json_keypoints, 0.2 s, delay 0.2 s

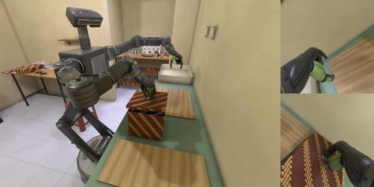R 462 -112 229, 9 -2 -100, 100 3 9, 9, tips 15 36 124, 23 60 125, 7 60 125, -9 40 59, -20 38 54. L 603 350 280, 1 0 -100, -100 -1 -1, 43, tips 15 -7 125, 15 -86 126, 6 -44 75, -10 -40 66, -21 -39 60. Base. Camera 574 -729 581, -22 85 -47, 97 25 0
{"right": {"points": [450.5, -109.3, 348.1, 447.1, -112.5, 227.3, 476.2, -111.5, 230.0], "thumb": [15.3, 35.6, 123.8], "index": [23.4, 59.9, 125.2], "middle": [6.7, 59.7, 125.2], "ring": [-9.3, 40.2, 59.1], "little": [-20.2, 37.7, 53.9]}, "left": {"points": [602.3, 350.2, 399.9, 571.6, 349.9, 279.7, 634.3, 350.3, 280.0], "thumb": [14.6, -7.0, 124.8], "index": [14.8, -85.8, 125.7], "middle": [6.4, -43.7, 74.7], "ring": [-9.9, -40.0, 66.5], "little": [-21.3, -38.9, 59.8]}, "base": [0.0, 0.0, 0.000]}

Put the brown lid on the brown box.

{"right": {"points": [450.5, -108.2, 340.0, 451.7, -111.3, 219.7, 471.6, -110.6, 221.5], "thumb": [16.7, 50.2, 118.6], "index": [22.5, 53.6, 123.0], "middle": [6.2, 52.6, 122.1], "ring": [-9.5, 40.4, 58.7], "little": [-19.7, 37.6, 54.0]}, "left": {"points": [602.7, 350.4, 399.6, 572.1, 350.2, 279.4, 634.5, 350.5, 279.8], "index": [14.9, -85.9, 125.7], "middle": [6.4, -43.7, 74.8], "ring": [-9.9, -40.0, 66.6], "little": [-21.0, -39.0, 59.9]}, "base": [0.1, 0.0, 0.000]}
